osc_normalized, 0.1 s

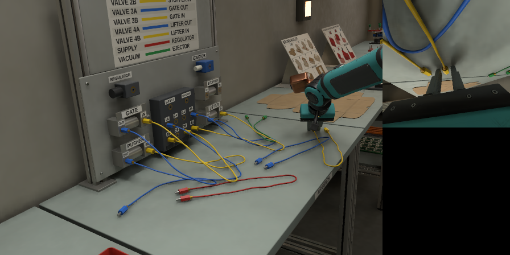R 817 -148 19, 55 -33 -77, 51 86 0, 23. Camera -236 702 472, 90 -31 -31, -35 -93 -7

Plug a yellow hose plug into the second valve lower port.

[0.000, 0.000, 0.000, 0.000, 0.008, 0.000, 1.00]
